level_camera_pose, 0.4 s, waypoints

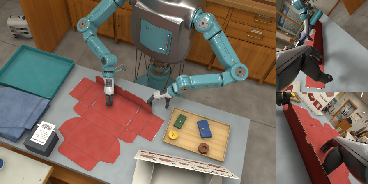R -113 1319 873, 0 100 -2, -6 -2 -100, 69, tips 15 4 124, 21 89 125, 4 89 125. L 153 1294 810, -2 98 -18, 99 0 -10, 67, tips 15 -5 125, 21 -88 125, 4 -87 125. Base. Camera 1337, 3 82 57, 100 -3 0
R472830468500600498494498400069t500500500i500500500m500500500 L538824453498598482599500490067t500500500i500500500m500500500 B500500500

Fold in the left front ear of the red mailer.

R472833469499600496494496400066t501503501 L531823447497599490599504514069t500501500m500498500
